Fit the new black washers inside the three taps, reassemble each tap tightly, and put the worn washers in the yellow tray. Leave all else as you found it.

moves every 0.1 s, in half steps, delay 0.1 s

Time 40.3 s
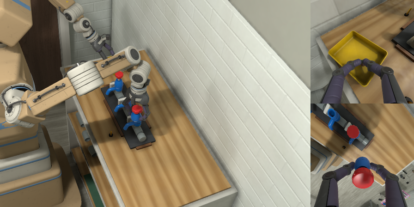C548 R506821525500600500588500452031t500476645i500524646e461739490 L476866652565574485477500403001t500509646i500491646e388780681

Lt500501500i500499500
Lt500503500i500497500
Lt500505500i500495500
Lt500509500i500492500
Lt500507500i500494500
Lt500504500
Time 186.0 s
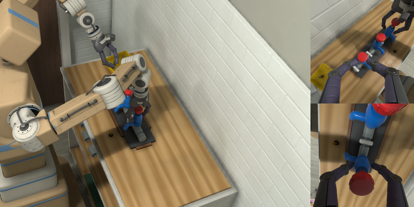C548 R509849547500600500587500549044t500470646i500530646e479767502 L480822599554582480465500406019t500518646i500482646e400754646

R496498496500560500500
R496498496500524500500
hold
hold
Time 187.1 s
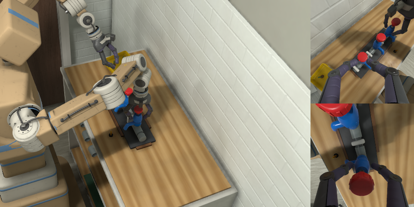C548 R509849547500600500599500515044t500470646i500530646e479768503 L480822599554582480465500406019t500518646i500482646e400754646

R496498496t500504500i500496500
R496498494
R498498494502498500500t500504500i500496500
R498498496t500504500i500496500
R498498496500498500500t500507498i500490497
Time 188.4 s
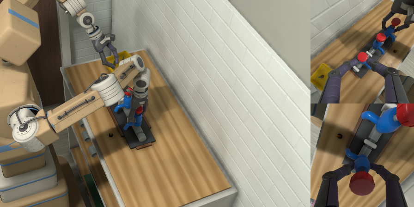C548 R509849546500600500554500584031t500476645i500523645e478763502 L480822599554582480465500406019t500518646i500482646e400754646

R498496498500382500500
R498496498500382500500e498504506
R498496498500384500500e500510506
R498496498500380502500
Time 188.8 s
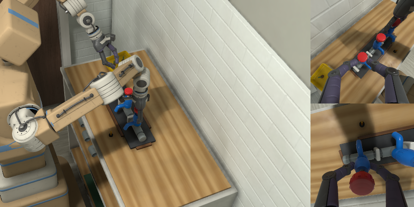C548 R509849546500600500472500596031t500476645i500523645e477762502 L480822599554582480465500406019t500518646i500482646e400754646

R498496498500382500500t500531485i500458477e498504506
R498496498500380500500e500508506
R498496498500382500500
R498496498500382500500e498504506
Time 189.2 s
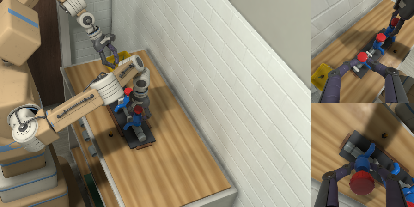C548 R509849546500600500413500550031t500476645i500524645e477763502 L480822599554582480465500406019t500518646i500482646e400754646

R498496498500382500500e500508504
R498496498500382500500e500506504
R496496498500380500500i500456476
R496496498500384500500e498502504
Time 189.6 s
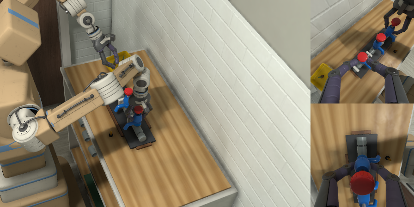C548 R509849546500600499410500456031t500476645i500524645e477762502 L480822599554582480465500406019t500518646i500482646e400754646

R496496498500382500500
R496496498502384502500e502506500
R496496498500380500500t500531486i500457477e502510504
R496498498500380500500
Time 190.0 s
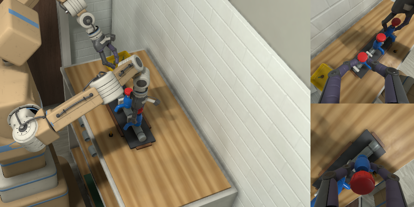C548 R509848546500600500474500403031t500476645i500524645e477762502 L480822599554582480465500406019t500518646i500482646e400754646

R496496498500382500500t500530486e498504506
R498496496500384500500e502508504
R498498496500382502500
R498498498500382500500i500458477
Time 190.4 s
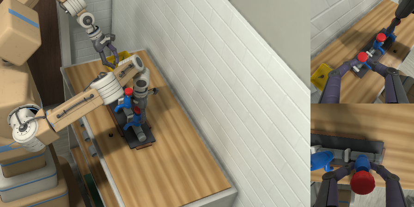C548 R509848546501600500557500418031t500476645i500524646e477762502 L480822599554582480465500406019t500518646i500482646e400754646

R498496498502382500500
R498498496502390500500
R496498498500404500500
R494496496500442500500
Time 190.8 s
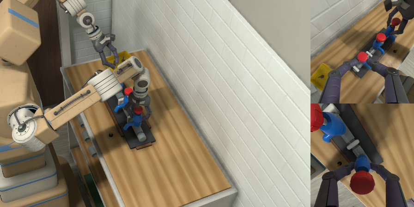C548 R509848547500600501599500489031t500476645i500524645e475758502 L480822599554582480465500406019t500518646i500482646e400754646

R494498496500480500500
hold
hold
R496498498t500523491i500465485
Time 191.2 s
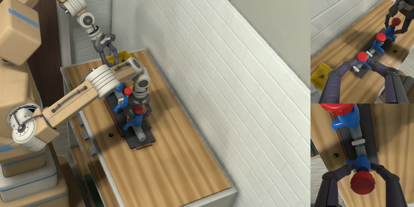C548 R509848546501600500599499515031t500476645i500524646e473755503 L480822599554582480465500406019t500518646i500482646e400754646

Rt500508498i500487497
R498498496500504502500t500499500i500501500
R500498496500510502500t500497500i500503500
R500498498500534500500t500497500
R498498498500562500500
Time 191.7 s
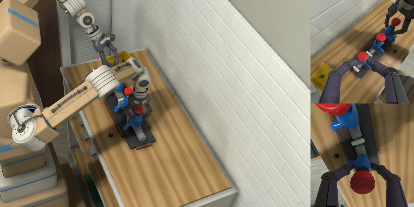C548 R509848546500600500600500509037t500474645i500527646e473755503 L480822599554582480465500406019t500518646i500482646e400754646

R498498498500590500500i500501500
R498498498500610500500
R500496498500614498500e516536500
R498498496500618498500t500499500i500501500
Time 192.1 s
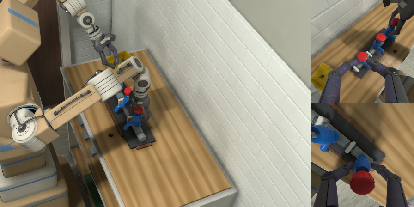C548 R509848547500600500589500454039t500472645i500528646e475758502 L480822599554582480465500406019t500518646i500482646e400754646

R498498496500616500500
R496498498500618500500t500498500i500501500
R496498498500616500500i500501500
R498498496500618500500t500498501e500516512
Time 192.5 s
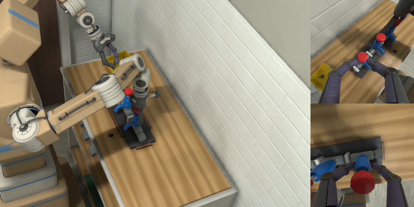C548 R509848547500600500510500401041t500471645i500529646e478764501 L480822599554582480465500406019t500518646i500482646e400754646

R498498496500614500500e496504510
R496498496500618500500e496502510
R496498498500618500500e496504510
R496498498500618500500
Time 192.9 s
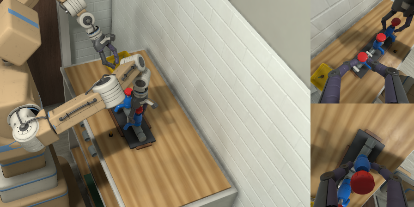C548 R509848546500600500431500427044t500469646i500529646e479766502 L480822599554582480465500406019t500518646i500482646e400754646

R496498496500616500500e496504510
R498498496500618500500
R498496498500616500500e496502508
R498498496500616500500e496502508
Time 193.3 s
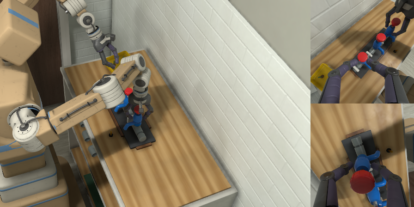C548 R509848547500600500400500505044t500469646i500529646e479766502 L480822599554582480465500406019t500518646i500482646e400754646

R496496496500618500500e498504506
R496498498500620500500e498504506
R498498498500618500500e498502504
R498498498500618500500e498504506
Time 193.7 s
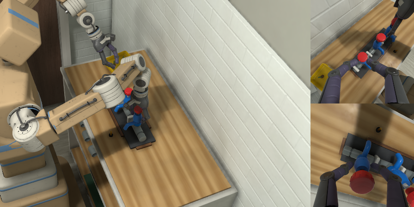C548 R509848547500600500439500579044t500469646i500529646e478766502 L480822599554582480465500406019t500518646i500482646e400754646

R496498496500616500500e498504506
R496498496500618500500e498502504
R498498496500620500500e498502504
R498498496500616500500
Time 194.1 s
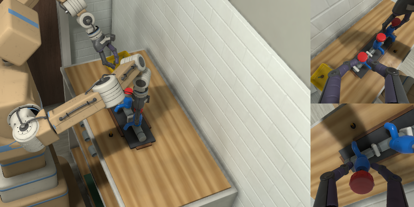C548 R509848546500600500521500598044t500469646i500529646e478766502 L480822599554582480465500406019t500518646i500482646e400754646

R496498498500616500500e500506504
R496498496500618500500
R498496496500610498500e500506504
R498498496500596500500
